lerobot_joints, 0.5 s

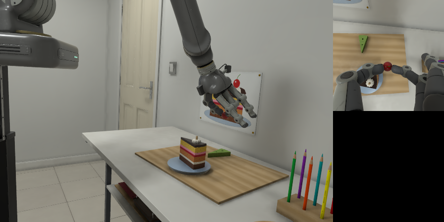R joints 8 44 17 112 5 -5 60, 690 108 234, 49 20 -85, 46 -89 5, 17, tips 0 -23 158, 30 95 176, 0 17 160, -30 108 170. Torso joints 942. Base. Camera 403 -747 365, 8 99 -15, 100 -8 6
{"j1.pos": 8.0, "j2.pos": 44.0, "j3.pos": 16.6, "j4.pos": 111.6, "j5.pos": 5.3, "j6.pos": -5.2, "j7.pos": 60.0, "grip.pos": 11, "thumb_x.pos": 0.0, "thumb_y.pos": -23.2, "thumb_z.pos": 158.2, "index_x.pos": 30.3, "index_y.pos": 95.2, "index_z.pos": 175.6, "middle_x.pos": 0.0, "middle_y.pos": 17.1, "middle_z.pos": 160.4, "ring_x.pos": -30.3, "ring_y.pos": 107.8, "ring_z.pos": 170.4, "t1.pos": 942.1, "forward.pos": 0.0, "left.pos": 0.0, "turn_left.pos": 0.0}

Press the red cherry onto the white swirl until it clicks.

{"j1.pos": 6.0, "j2.pos": 34.2, "j3.pos": 17.3, "j4.pos": 124.7, "j5.pos": 8.0, "j6.pos": -9.4, "j7.pos": 64.0, "grip.pos": 2, "thumb_x.pos": 0.0, "thumb_y.pos": -13.6, "thumb_z.pos": 153.3, "index_x.pos": 30.3, "index_y.pos": 95.3, "index_z.pos": 175.5, "middle_x.pos": 0.0, "middle_y.pos": 1.8, "middle_z.pos": 152.1, "ring_x.pos": -30.3, "ring_y.pos": 108.2, "ring_z.pos": 170.2, "t1.pos": 941.2, "forward.pos": -0.1, "left.pos": 0.0, "turn_left.pos": 0.0}
